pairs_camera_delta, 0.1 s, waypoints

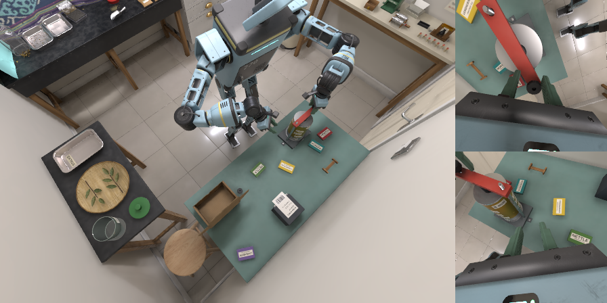R 242 -122 1061, 64 39 66, -19 92 -35, 34. L 445 -229 1081, 2 37 93, -2 -93 37, 43. Base. Camera 1168, -2 -37 -93

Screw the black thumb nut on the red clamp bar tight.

R: position x=+1 y=+0 z=+0 | L: position x=+30 y=+0 z=-1 rotation rx=-0.3 ry=-0.2 rz=-0.8 grip=-1 | base forward=+1 left=-1 turn_left=+0.0
